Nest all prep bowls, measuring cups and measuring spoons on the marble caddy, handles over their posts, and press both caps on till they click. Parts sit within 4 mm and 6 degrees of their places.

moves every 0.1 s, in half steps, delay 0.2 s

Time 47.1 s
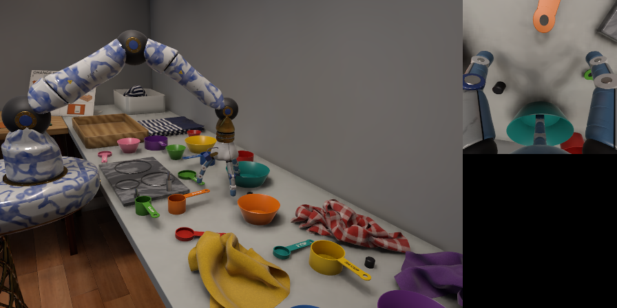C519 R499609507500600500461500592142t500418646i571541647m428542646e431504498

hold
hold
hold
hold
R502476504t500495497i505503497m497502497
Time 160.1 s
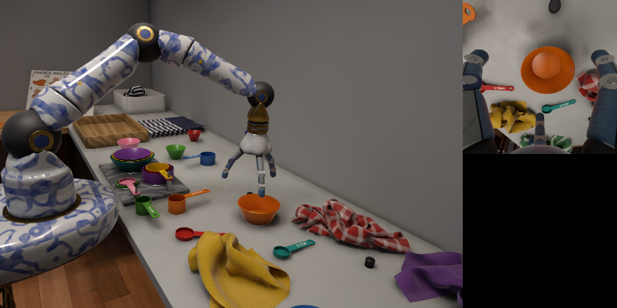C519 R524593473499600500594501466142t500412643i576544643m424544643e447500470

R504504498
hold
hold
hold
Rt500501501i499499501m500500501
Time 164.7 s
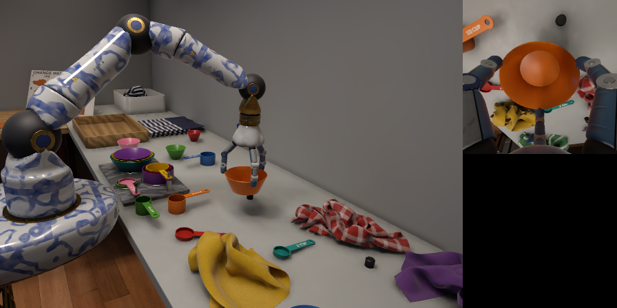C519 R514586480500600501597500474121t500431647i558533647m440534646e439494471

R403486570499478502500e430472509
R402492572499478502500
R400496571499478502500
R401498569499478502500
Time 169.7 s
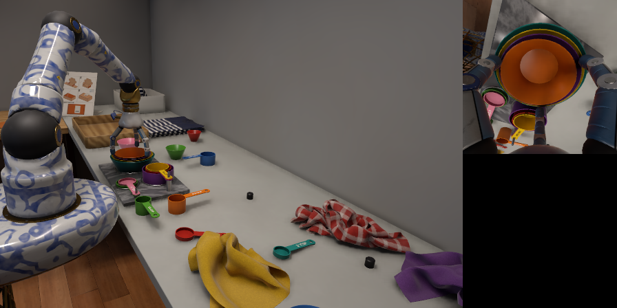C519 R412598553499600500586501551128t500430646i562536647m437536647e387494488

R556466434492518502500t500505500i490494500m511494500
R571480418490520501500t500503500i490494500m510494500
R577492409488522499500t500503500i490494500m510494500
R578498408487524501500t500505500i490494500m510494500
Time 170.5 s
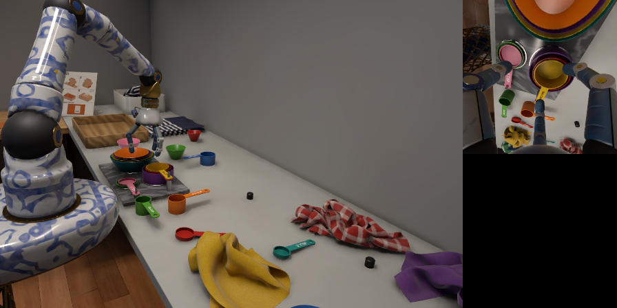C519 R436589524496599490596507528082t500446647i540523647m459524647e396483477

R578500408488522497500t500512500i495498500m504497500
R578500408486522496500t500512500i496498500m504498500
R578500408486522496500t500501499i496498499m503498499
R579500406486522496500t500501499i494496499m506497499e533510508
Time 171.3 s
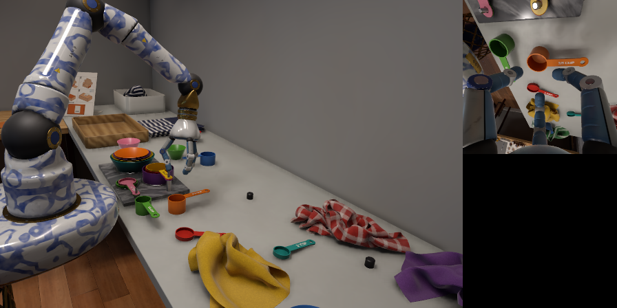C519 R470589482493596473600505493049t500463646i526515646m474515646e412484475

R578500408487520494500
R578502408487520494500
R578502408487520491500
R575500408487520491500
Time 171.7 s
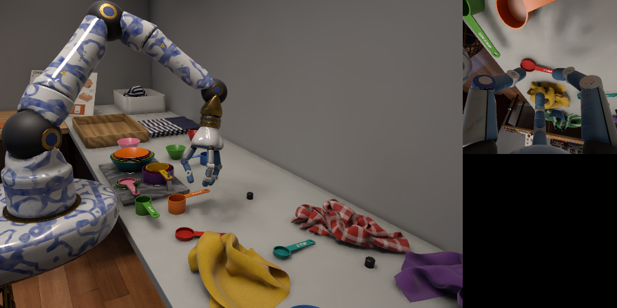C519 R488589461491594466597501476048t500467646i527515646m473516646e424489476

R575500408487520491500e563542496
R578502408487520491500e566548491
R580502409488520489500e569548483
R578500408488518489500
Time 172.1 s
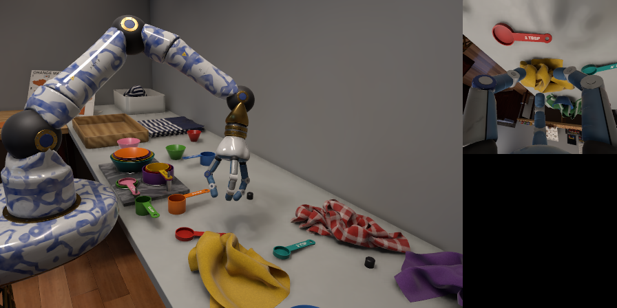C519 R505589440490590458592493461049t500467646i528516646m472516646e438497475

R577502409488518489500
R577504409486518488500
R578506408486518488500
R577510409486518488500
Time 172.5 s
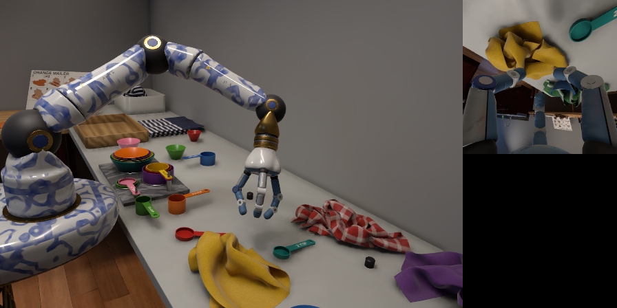C519 R522589420488587452584483448049t500467646i528516646m472516646e455508469

R576518411486516488500
R570532419489514488500
R560544432491512489500
R538546458494508491500
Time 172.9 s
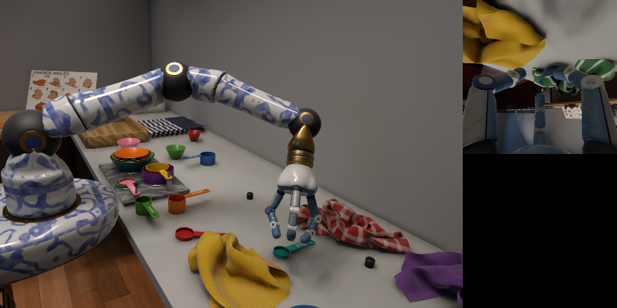C519 R539591399487582444574471439049t500467646i528516646m472516646e470523455

R517540482
R506522499
R502508501
hold
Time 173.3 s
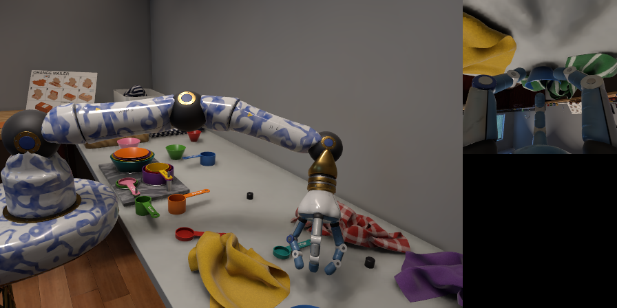C519 R547600388487580442568464436049t500467646i528516646m472516646e477537443

hold
hold
hold
R498506484
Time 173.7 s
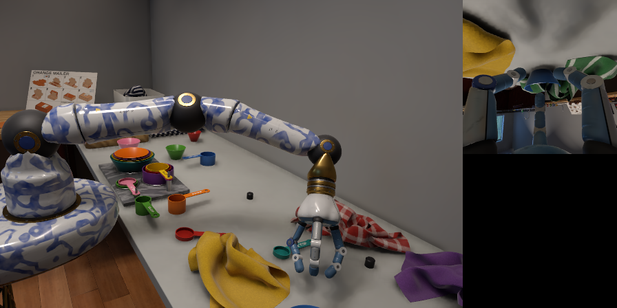C519 R547602388487580442568464436049t500467646i528516646m472516646e477537444

R497514465
R495522449
R494526443
R494528451
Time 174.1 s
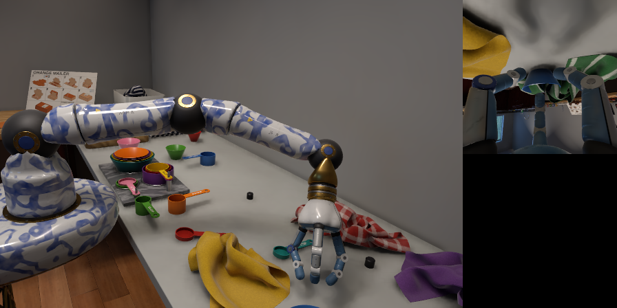C519 R547604383487580442568464436049t500467646i528516646m472516646e478537442

R494530465
R500530486
R502524504501500498500
R508512527507500497500
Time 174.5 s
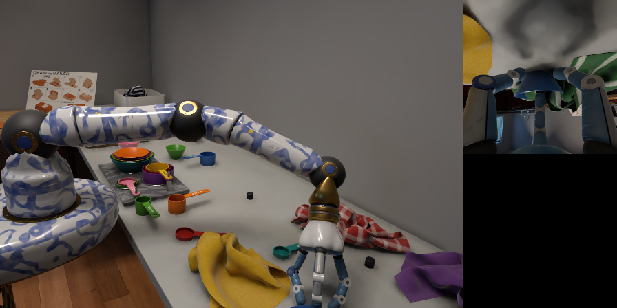C519 R546610374487580442568464436049t500467646i528516646m472516646e479540437

R513504545512498496500
R516500552515496496500
R516500556518496495500
R516500556518496495500
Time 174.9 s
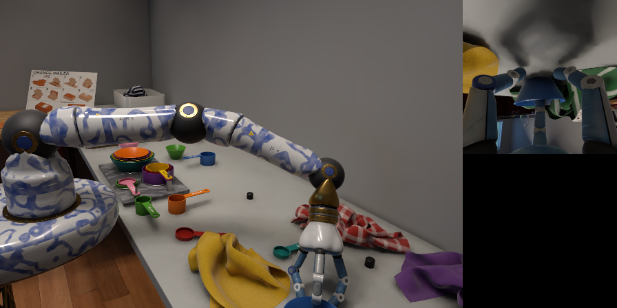C519 R548613381490584446568467435049t500467646i528516646m472516646e479542437

R516500556518496495500
R514500555518496495500e496488509
R512502554518494495500e494486513
R511500555518494495500e494484513
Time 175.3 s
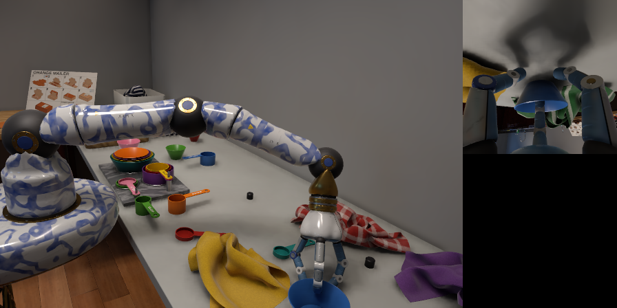C519 R552613394495590458569473433049t500467646i528516646m472516646e478538439

R511498555519494493500e497482512
R511498555519494493500
R508498556518494495500
R510496557518492495500
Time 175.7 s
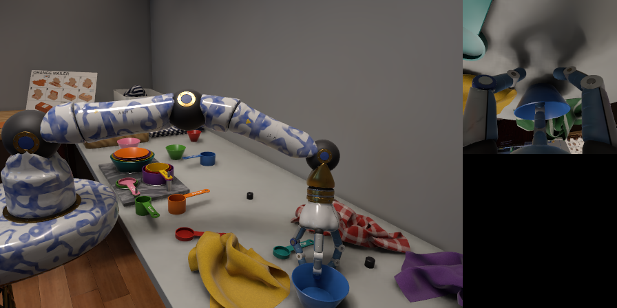C519 R555614406500595470571479433049t500467646i528516646m472516646e477535442

R510496554518492495500
R505496547515494496500
R504496534509496497500
R502496518506498499500
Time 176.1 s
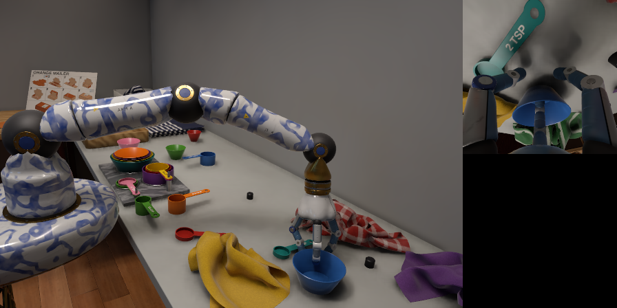C519 R557613419505598482574484435049t500467646i528516646m472516646e476531444

hold
R500500500
hold
R500496500t500496500i503502500m497502500
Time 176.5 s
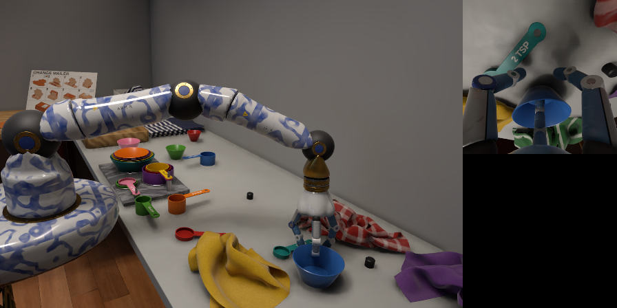C519 R557613423507599486575486435049t500467646i528516646m472516646e476530445

R499478497t500491500i508505500m492505500
R499456494t500486500i513508500m487507500
R497434493t500483500i515509500m485509500
R497422491500498500500t500482500i516510500m484509500
R497436476503488502500t500482500i517510500m483510500
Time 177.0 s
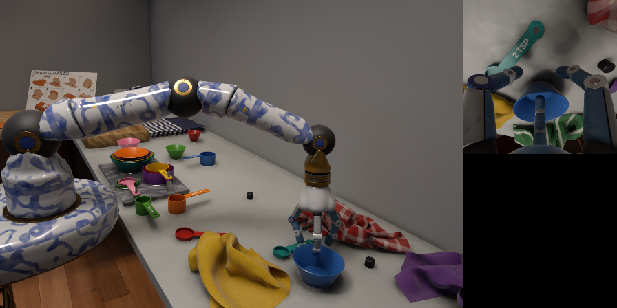C519 R557608422507599486575486435064t500459646i534520646m466520646e475527444

R495460461507478507500t500482500i517510500m483510500
R494482443512466511500t500482500i517509500m483510500
R493494435517460511500t500482500i516509500m484509500
R493498445513466509500t500488500
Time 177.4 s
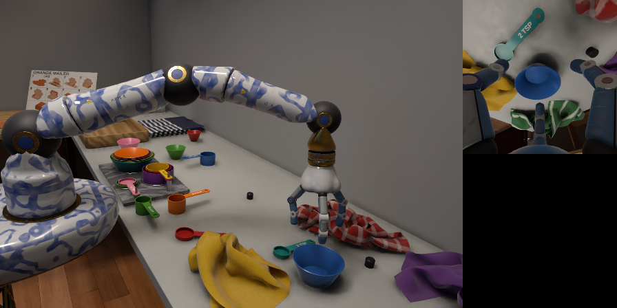C519 R556594417506599489581489442109t500437647i554531647m446531647e474520439

R495500463510476507500
R497502483505488503500t500498500
hold
hold
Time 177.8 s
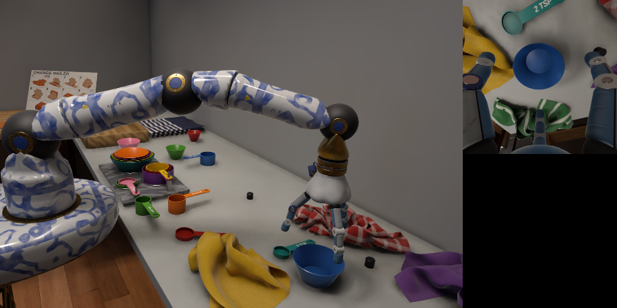C519 R555594406500600499593499464142t500419647i570540647m430540647e476523426

hold
R501514498t500504500i498499500m502499500
R501532498t500506500i496498500m504498500
R502546501
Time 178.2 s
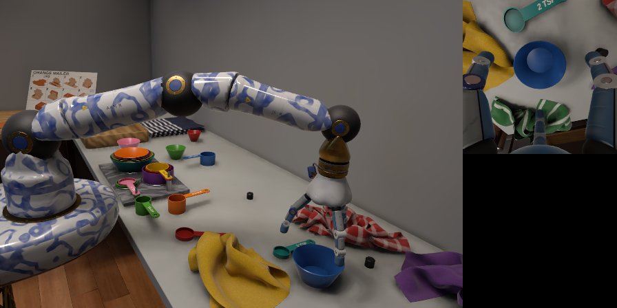C519 R555594405500600500594500465142t500418647i570540647m430541647e476523426

R502552501t500504500i497498500m503498500
R500544500t500503500i497498500m503498500
R500532500i497498500m503498500
R500514500t500502500i497498500m503498500
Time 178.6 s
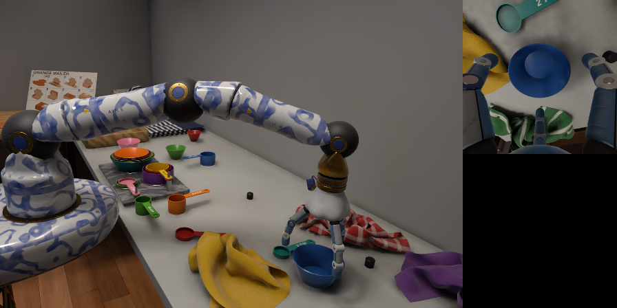C519 R555602405500600500594500465137t500424647i566538647m434538647e477527426

Rt500502500i497498500m503498500
Rt500503500i497498500m503498500
R499500502t500503500i497498500m503498500
Rt500503500i497498500m503498500
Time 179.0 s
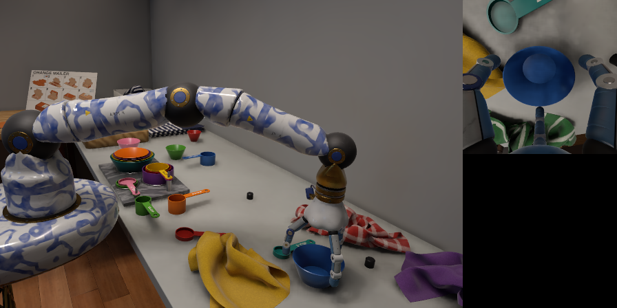C519 R555607405500600500594500465127t500428647i562536647m438536647e478529426

Rt500503500i497498500m503498500
Rt500503500i497499500m503498500
Rt500503500i497498500m503498500
Rt500503500i497498500m503498500
Rt500503500i497498500m503498500
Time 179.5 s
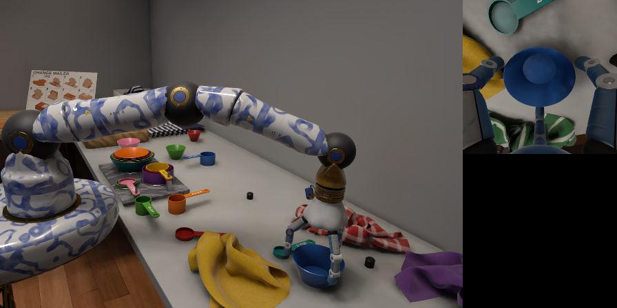C519 R555608405500600500594500465116t500433647i557533647m443533647e478529426

Rt500503500i497498500m503498500
Rt500503500i497498500m499501500
Rt500498500i497498500
Rt500502500i497499500m504498500
Rt500506500i493496500m509495500
hold
Rt500507500i492495500m509495500
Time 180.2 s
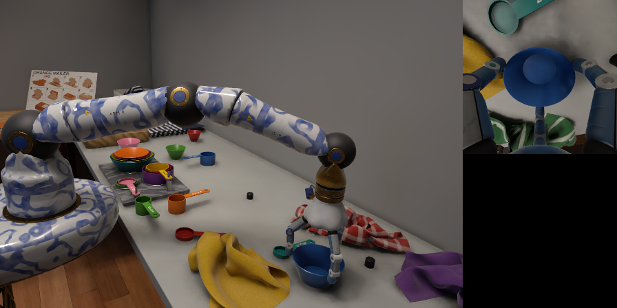C519 R555608405500600500594500465110t500436647i553531647m445532647e478529426

hold
R500494500
R500478500
R497456501
R484430509500496500500
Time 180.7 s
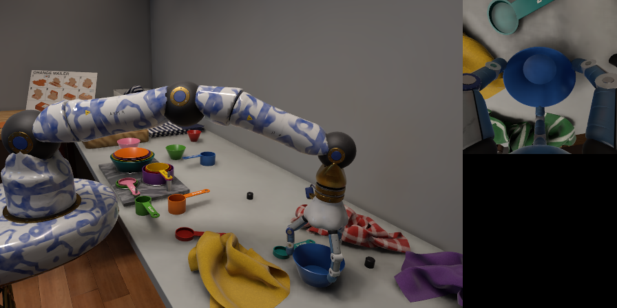C519 R555607405500600500594500465108t500437646i553530647m446531646e478529426

R468412520500490500500e471422533
R444414535500482500500e454402551
R423430547499476502500
R410448556499472502500
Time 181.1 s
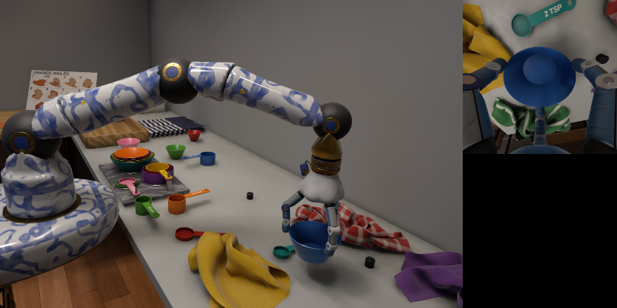C519 R550591408501600500595499470108t500437646i553530647m446531646e474517430

R404464559501470503500
R400478561499468504500
R397488561498468503500
R396494563499468502500
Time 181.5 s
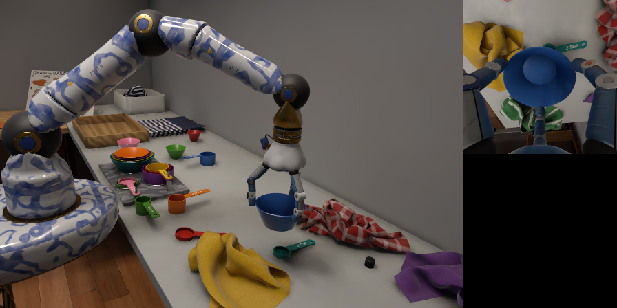C519 R530581421501600500600499491108t500437646i553530647m446531646e458494441

R396496563501468503500
R399498562499468504500i492497501m507495501
R398498564499466504500
R396498563501466503500
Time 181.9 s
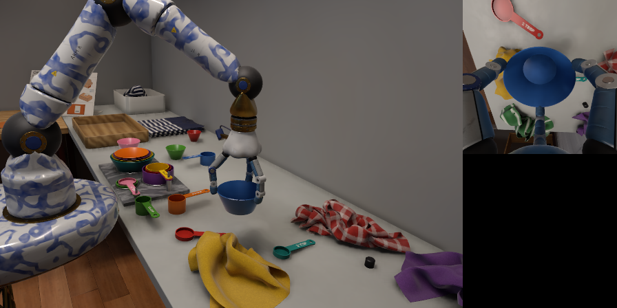C519 R507580434501600500599499515108t500437646i553530647m446531646e439479444

R397498561501468503500
R404500559498470503500
R414500554498472503500
R435500541501480503500
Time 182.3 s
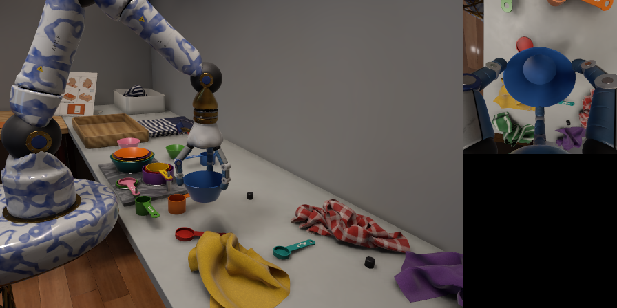C519 R485580448501600500592499539108t500437646i552531647m446531647e421471441

R456498526501488503500
R478498512501494503500
hold
R500500500i493495500m509495501
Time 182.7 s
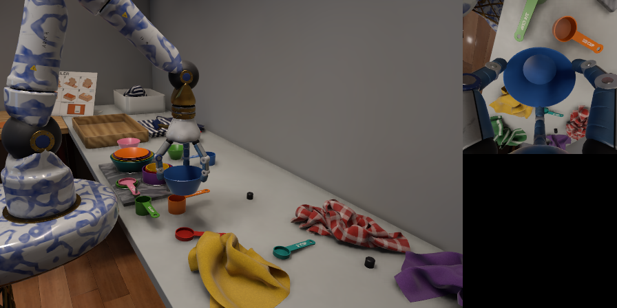C519 R473580456500600499586500551108t500437646i552531647m446531647e412468437

hold
hold
B500503500
B500508500
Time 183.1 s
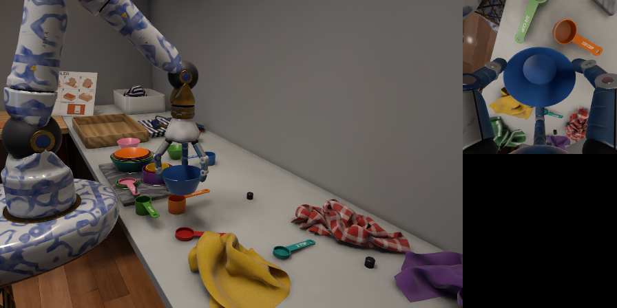C519 R472580456499600500586501552108t500437646i552530647m446531647e412468437

B500513500
B500518500
B500523500
B500527500
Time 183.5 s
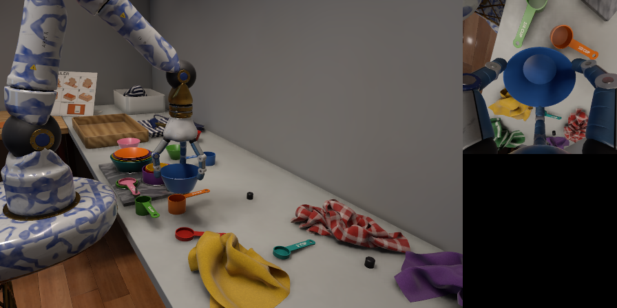C519 R470580460499600500586501552108t500437646i552530647m446531647e410468439

B499532500
B499536500
B500540500
B500543500
